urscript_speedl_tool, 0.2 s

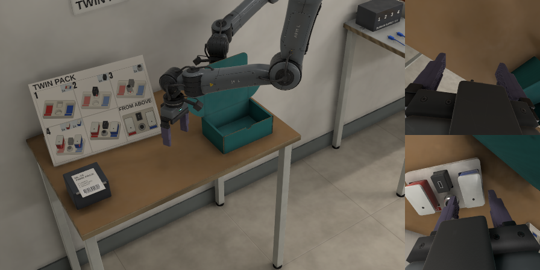R 13 1116 1678, -1 100 0, -25 0 -97, 56. L -142 1087 1397, -2 100 -8, 52 8 85, 94. Base. Camera 1203, -3 62 79, 100 5 0

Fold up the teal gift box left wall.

speedl(in_tool([-0.001, -0.002, -0.080, 0.00, 0.00, 0.00]), a=5) # right
rq_move(103) # right
speedl(in_tool([-0.120, 0.185, -0.056, -0.17, 0.15, 1.19]), a=5) # left
rq_move(109) # left
set_base([0.000, 0.000, 0.00])
